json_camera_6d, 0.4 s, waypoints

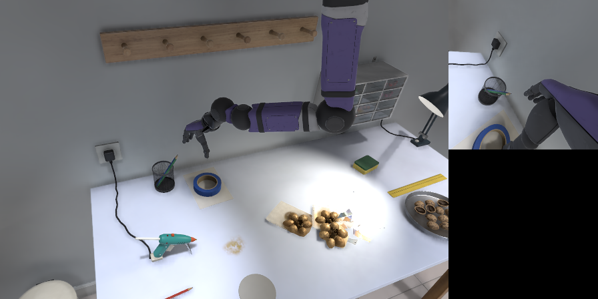R -104 -8 1127, -4 78 63, -72 -46 52, 93, tips 15 -10 122, 21 103 119, 4 105 123, -13 105 119, -28 102 98. Base. Camera 904, 4 -78 -63
{"arm": {"position": [-0.104, -0.008, 1.127], "rotation": [-0.692, 0.431, -0.580, -0.721, -0.455, 0.522], "gripper": 0.093, "thumb": [0.015, -0.010, 0.122], "index": [0.021, 0.103, 0.119], "middle": [0.004, 0.105, 0.123], "ring": [-0.013, 0.105, 0.119], "little": [-0.028, 0.102, 0.098]}, "base": [0.000, 0.000, 0.000]}

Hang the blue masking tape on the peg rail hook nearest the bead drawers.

{"arm": {"position": [-0.104, -0.007, 1.127], "rotation": [-0.692, 0.432, -0.578, -0.721, -0.455, 0.522], "gripper": 0.093, "thumb": [0.015, -0.010, 0.122], "index": [0.021, 0.103, 0.119], "middle": [0.004, 0.105, 0.123], "ring": [-0.013, 0.105, 0.119], "little": [-0.028, 0.101, 0.098]}, "base": [0.018, 0.009, -0.157]}
